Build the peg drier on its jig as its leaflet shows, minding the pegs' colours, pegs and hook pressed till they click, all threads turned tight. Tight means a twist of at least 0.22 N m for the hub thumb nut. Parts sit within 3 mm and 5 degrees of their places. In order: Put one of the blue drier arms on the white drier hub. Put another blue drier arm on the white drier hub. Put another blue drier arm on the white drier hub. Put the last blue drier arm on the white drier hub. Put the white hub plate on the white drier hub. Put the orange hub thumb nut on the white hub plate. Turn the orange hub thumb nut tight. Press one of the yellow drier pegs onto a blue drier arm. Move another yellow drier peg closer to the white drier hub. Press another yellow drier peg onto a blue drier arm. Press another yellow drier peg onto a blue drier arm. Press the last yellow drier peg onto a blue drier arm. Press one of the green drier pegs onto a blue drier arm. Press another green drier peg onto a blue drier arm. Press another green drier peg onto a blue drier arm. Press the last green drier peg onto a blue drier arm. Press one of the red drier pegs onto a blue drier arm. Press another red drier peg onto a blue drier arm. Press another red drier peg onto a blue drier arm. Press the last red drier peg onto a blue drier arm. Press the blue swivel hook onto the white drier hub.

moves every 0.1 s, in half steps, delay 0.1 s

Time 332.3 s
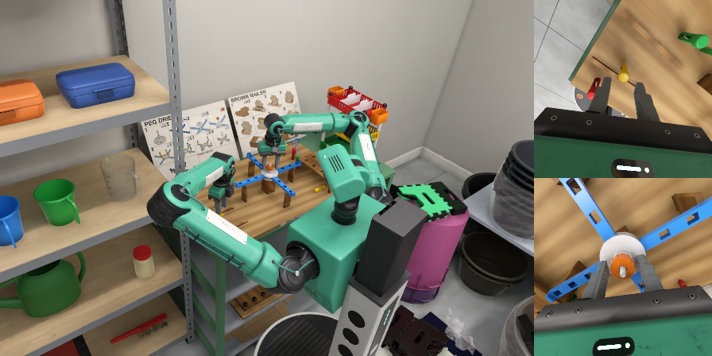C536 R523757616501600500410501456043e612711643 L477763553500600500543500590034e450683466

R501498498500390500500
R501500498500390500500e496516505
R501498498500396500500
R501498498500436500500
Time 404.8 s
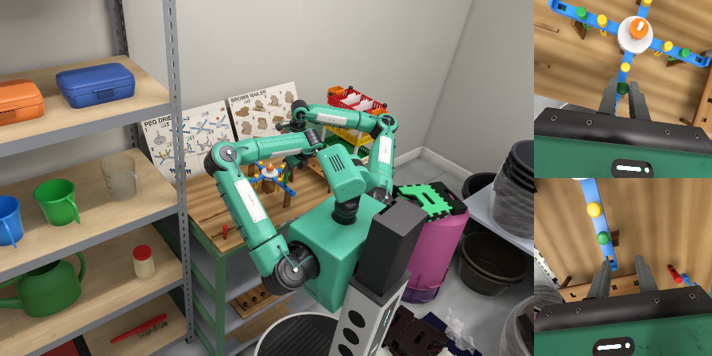C536 R549753642499600500443499582034e642710640 L539743594468589533571500570017e480684523

L498504499500496500500
L497508501500494500500
L498514499
L499516497
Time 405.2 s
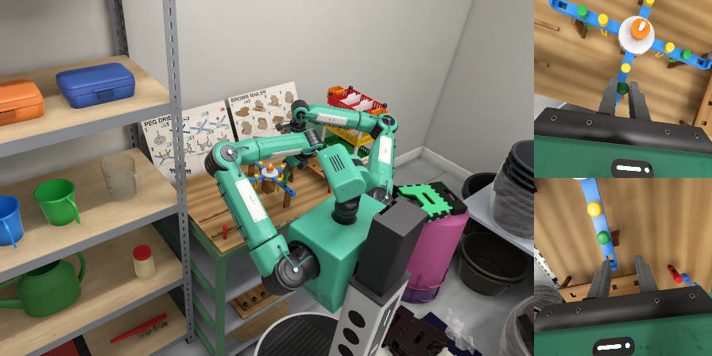C536 R549753642499600500443499582034e642710640 L539745595467589532569500572017e480684524

L501518496
L501516496
L501510496
hold
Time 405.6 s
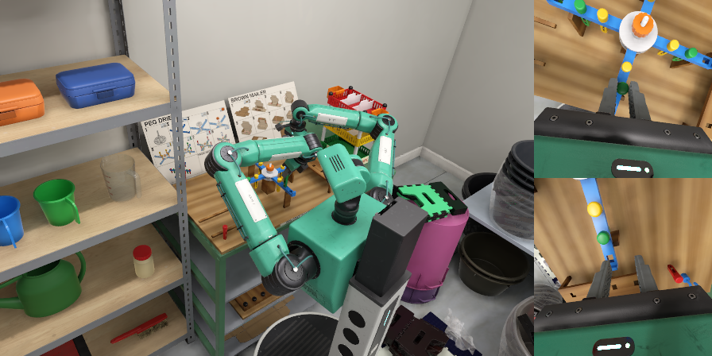C536 R549753642499600500443499582034e642710640 L539749595467589532569500572017e480686525

L499500497
hold
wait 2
L501520498
L501542498
